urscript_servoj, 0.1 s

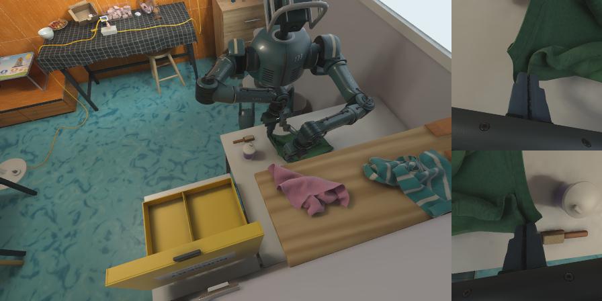R joints 106 25 -102 123 92 -83 75, 349 -63 907, 14 -7 -99, 37 -92 12, 3. L joints 84 15 -77 80 87 -93 -94, 496 0 908, -2 -15 -99, -37 92 -13, 2. Torso joints 320. Base. Camera 921 -278 1730, -50 0 -86, 4 100 -3
servoj([1.8516, 0.4370, -1.7755, 2.1529, 1.6022, -1.4517, 1.3073]) # right
rq_move(249) # right
servoj([1.4608, 0.2551, -1.3498, 1.3983, 1.5147, -1.6173, -1.6325]) # left
rq_move(250) # left
set_torso([0.320])
set_base([0.000, 0.000, 0.0000])

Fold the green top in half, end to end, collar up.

servoj([1.9000, 0.3578, -1.7582, 2.1266, 1.6519, -1.4983, 1.3466]) # right
rq_move(255) # right
servoj([1.4611, 0.3233, -1.3121, 1.4760, 1.5348, -1.6102, -1.6256]) # left
rq_move(255) # left
set_torso([0.321])
set_base([0.000, 0.000, 0.0002])
